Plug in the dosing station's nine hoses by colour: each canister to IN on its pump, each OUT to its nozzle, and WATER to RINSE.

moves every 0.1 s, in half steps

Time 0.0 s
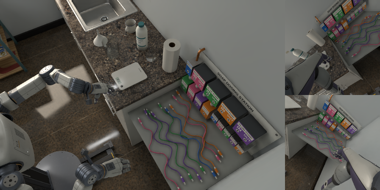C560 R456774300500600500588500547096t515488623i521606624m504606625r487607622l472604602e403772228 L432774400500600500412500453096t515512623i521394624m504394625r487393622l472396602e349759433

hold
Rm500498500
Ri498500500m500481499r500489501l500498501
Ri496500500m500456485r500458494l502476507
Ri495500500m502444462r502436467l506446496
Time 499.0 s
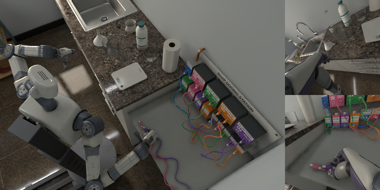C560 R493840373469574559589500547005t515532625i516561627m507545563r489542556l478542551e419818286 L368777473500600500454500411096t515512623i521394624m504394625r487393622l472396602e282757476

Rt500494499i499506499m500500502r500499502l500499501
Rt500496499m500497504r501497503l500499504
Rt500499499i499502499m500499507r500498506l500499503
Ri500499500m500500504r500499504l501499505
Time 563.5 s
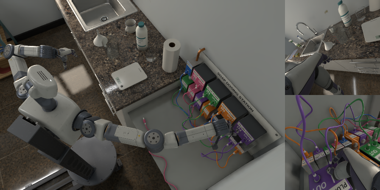C560 R615788349587548493466572560001t522536624i516560626m507545563r489543556l478542551e505752327 L367777473500600500454500411096t515512623i521394624m504394625r487393622l472396602e282757476

hold
hold
hold
hold
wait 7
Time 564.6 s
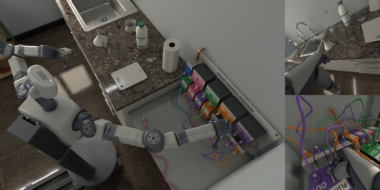C560 R615788350587548493466572560001t522537624i516560626m507545563r489543556l478542551e505752327 L367777473500600500454500411096t515512623i521394624m504394625r487393622l472396602e282757476

hold
hold
hold
hold
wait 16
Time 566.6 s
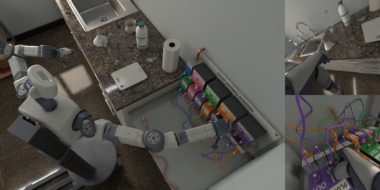C560 R615788350587548493466572560001t522537623i515560626m507545563r489543556l478542551e505752327 L367777473500600500454500411096t515512623i521394624m504394625r487393622l472396602e282757476

hold
hold
hold
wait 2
R501500501
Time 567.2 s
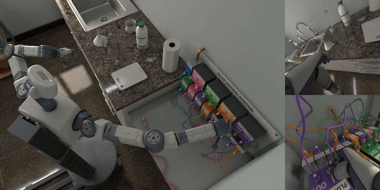C560 R615788350587548493466572560000t523537623i515560626m507545563r489543556l478542551e505752327 L367777473500600500454500411096t515512623i521394624m504394625r487393622l472396602e282757476

R496500499
R491502495501498499500
R488502495504494496500
R490502496505490491500t496523491i505474489
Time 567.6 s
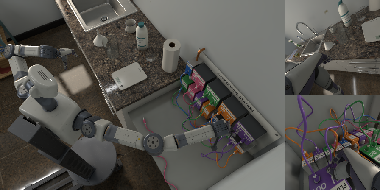C560 R614788349588547494465572560001t522537623i515560626m507545563r489543556l478542551e503755322 L368777473500600500454500411096t515512623i521394624m504394625r487393622l472396602e282757476

R491502498505490491500t495515495i503482493
R496502499503494494500t495511497i503485495
hold
hold
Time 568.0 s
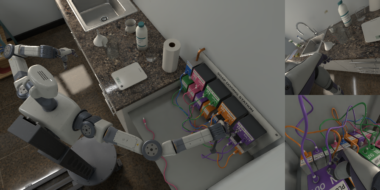C560 R613788349590543500466572561002t519535624i516560626m507545563r489543556l478542551e502758317 L368777473500600500454500411096t515512623i521394624m504394625r487393622l472396602e282757476

Rt497513496
hold
hold
hold
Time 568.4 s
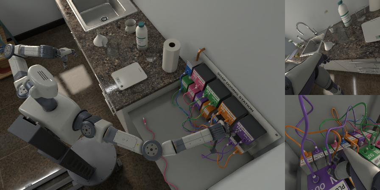C560 R613788349590543500466572561002t518535624i516560626m507545563r489543556l478542551e502758317 L368777473500600500454500411096t515512623i521394624m504394625r487393622l472396602e282757476

hold
hold
hold
R503500500497500506500
R506498503493500510500
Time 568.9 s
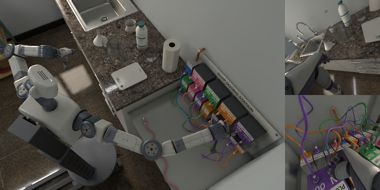C560 R613788349590544500465572560002t518535624i516560626m507545563r489543556l478542551e502758318 L368777473500600500454500411096t515512623i521394624m504394625r487393622l472396602e282757476

R506498505
R507498507497500503500
R509500505
R510500504
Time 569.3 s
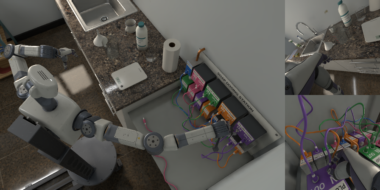C560 R614788350588547499462572559002t518535624i516560626m507545563r489543556l478542551e504753324 L368777473500600500454500411096t515512623i521394624m504394625r487393622l472396602e282757476

R507500504t499515495i502483494
Rt499517494i503480493
Rt499520492i503478491
Rt499523491i503475490
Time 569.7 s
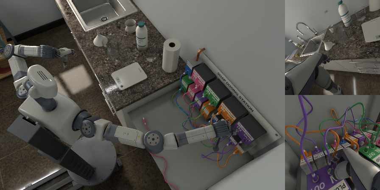C560 R615788350588547499462572558002t518535624i517560626m507545563r489543556l478542551e504753326 L367777473500600500454500411096t515512623i521394624m504394625r487393622l472396602e282757476

Rt500525490i504473488
Rt500527488i504470486
hold
hold
